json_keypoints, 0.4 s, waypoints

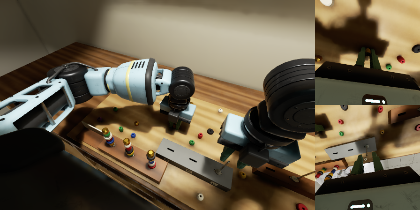R 390 -70 943, 0 0 -100, -1 -100 0, 28. L 500 110 823, 1 0 -100, 0 -100 0, 15. Base. Camera 199 36 1268, 61 30 -74, 45 -90 0
{"right": {"points": [390.3, -69.7, 1062.8, 389.8, -46.1, 942.7, 389.5, -93.8, 942.9]}, "left": {"points": [499.0, 109.3, 943.2, 499.7, 92.3, 823.1, 499.7, 126.8, 823.2]}, "base": [0.0, 0.0, 0.000]}

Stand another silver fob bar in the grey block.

{"right": {"points": [413.5, -127.0, 1101.0, 412.8, -104.1, 980.8, 412.5, -151.7, 981.2]}, "left": {"points": [485.6, 88.6, 976.6, 486.8, 73.8, 856.6, 486.4, 103.5, 856.6]}, "base": [0.2, 0.0, 0.001]}
